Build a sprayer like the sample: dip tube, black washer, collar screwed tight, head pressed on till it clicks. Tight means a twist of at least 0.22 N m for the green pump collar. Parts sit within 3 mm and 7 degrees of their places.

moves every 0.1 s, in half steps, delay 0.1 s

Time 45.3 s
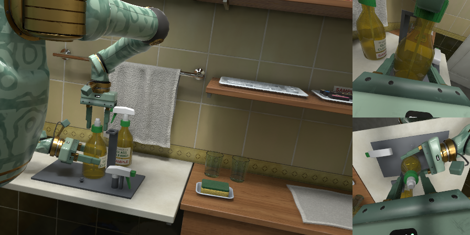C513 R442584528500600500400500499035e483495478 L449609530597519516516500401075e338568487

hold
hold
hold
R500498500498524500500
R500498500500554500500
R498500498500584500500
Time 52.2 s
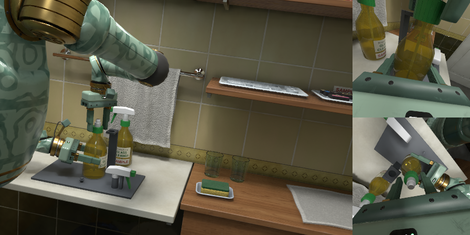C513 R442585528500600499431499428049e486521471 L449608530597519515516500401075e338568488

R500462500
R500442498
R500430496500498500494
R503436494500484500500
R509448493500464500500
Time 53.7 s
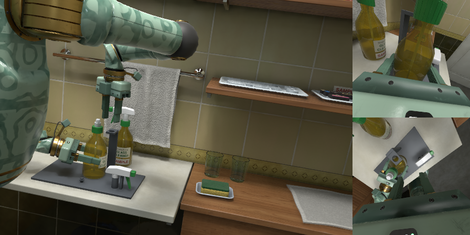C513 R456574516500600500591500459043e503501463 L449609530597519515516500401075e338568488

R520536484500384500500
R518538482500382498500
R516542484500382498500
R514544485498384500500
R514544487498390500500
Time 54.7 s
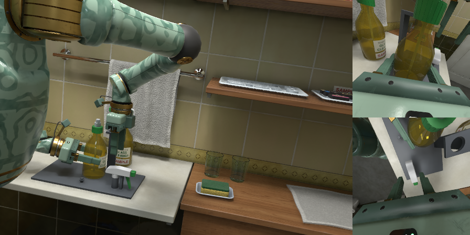C513 R464597509499600500518501598043e503505462 L449609530597519515516500401075e338568488

R500520498
R500506498502500500500
hold
hold
hold
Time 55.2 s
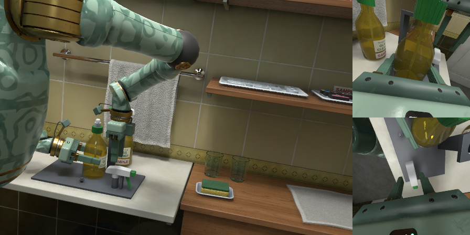C513 R464601509499600500517500599043e503507461 L449609530597519515516500401075e338568488

R500516502498498498500
R502536502
R502546500
R500546500
R500536500
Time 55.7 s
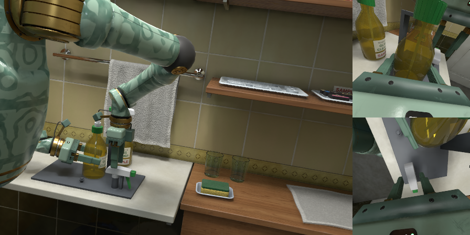C513 R464609509500600499516501599043e500512463 L449609530597519515516500401075e338568488

R500524500
R498512498
hold
hold
R500498500500500500473
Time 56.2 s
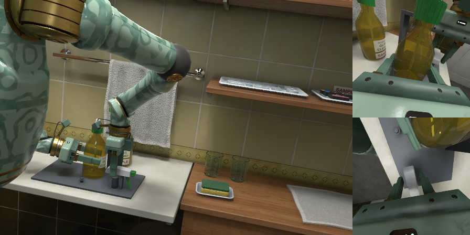C513 R464613509500600499516500599043e499515463 L449609530597519515516500401075e338568488

hold
hold
hold
hold
hold
R500482500502498500490
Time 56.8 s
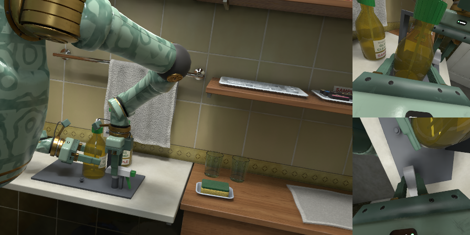C513 R464613509500600499516501599023e499515463 L449609530597519515516500401075e338568488

R500464500
R500450500500504500500
R500438500500512500500
R496422504500538500500
R489410509500568500500
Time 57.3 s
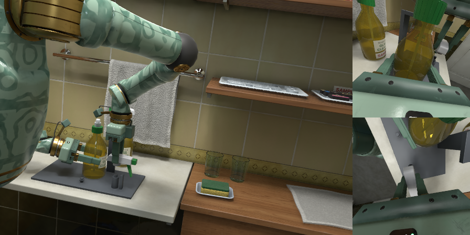C513 R464598510500600501529499596023e503506461 L449609530597519515516500401075e338568488

R480400516500590502500
R473398521500602502500
R464402530500608502500
R453410539500608500500
R442426548498598500500
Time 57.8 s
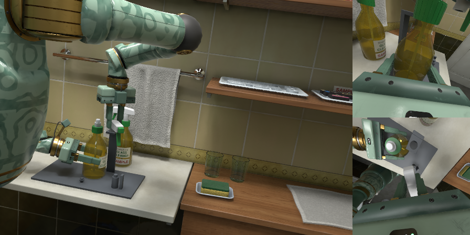C513 R456572517500600500594500533023e501496464 L449609530597519515516500401075e338568488

R440446551500582500500
R444478546500556500500
R458504535502528500500
R473520521502512500500
R487524511
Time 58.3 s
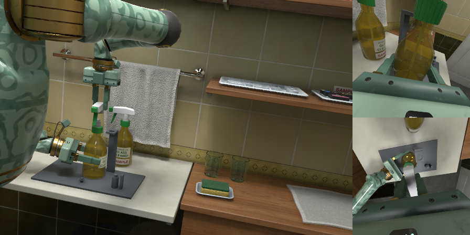C513 R443567527501600500599499488023e489497474 L449609530597519515516500401075e338568488

R496516504
R500506500
hold
hold
hold
R500506502
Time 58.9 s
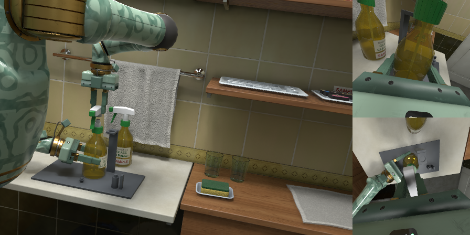C513 R442570528501600500599499488023e489498475 L449609530597519515516500401075e338568488

R502514502
R502518502
R500518500
R500520500
R500520500
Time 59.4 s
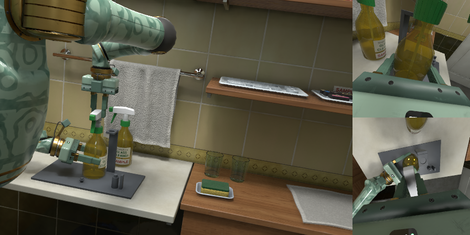C513 R443574528500600500599500488023e488501475 L449609530597519515516500401075e338568488

R500522500
R500524500
hold
hold
R502514500
R502510500
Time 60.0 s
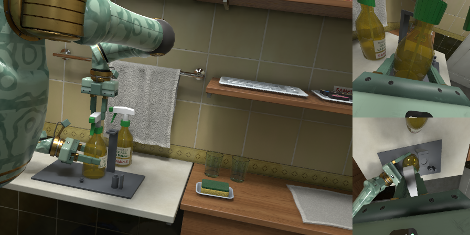C513 R442575528500600500599499488023e488502475 L449609530597519515516500401075e338568488

R502504500
R502500500
R500496500
R500494500
hold
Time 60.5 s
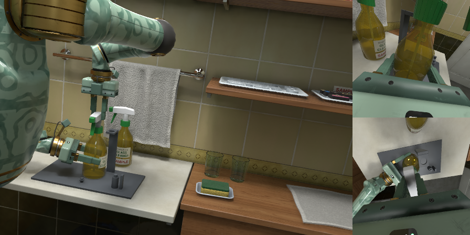C513 R443575528500600500599500488023e488501475 L449608530597519515516500401075e338568488

R500494498
hold
L498502500
hold
hold
R500498500 L500500500500500500500
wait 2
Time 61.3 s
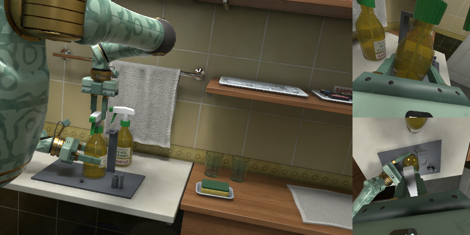C513 R443575528501600500599499488023e488501475 L449608530597519515516500401075e338568488

hold
R498500498500500500527 L498500498500500500535
hold
hold
hold
R500492500 L494498499
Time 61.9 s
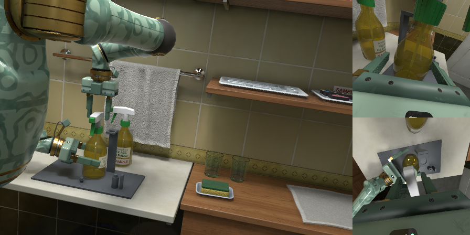C513 R443575528501600500599499488050e488501475 L449608530597519515516500401110e338568488

R500474500 L476496497
R500454496 L459492493
R500440486 L443486489
R498436464502500500500 L433478488
R500440430508500501500 L421470487
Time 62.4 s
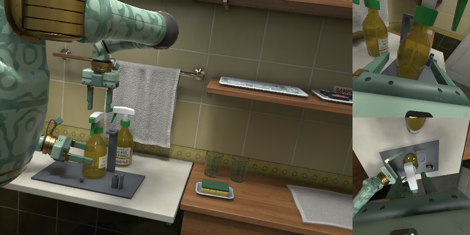C513 R443564526501600500599499488050e492494473 L439606528597519516516500401110e324567487

R503448406516500502500 L417464484
R502458400524500501500 L419464485
R500468415526500501500 L433470486
R501480444520500500500 L453480492
R500490468512500501500 L474488497
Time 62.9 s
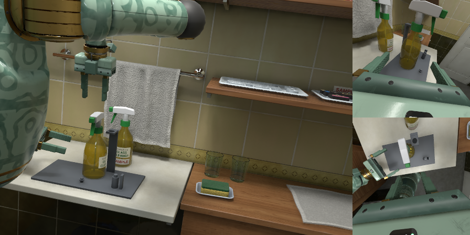C513 R443552504500598519599502489050e507488458 L419598525597519516516500401110e304561485

R500498486 L490494501
hold
hold
hold
hold
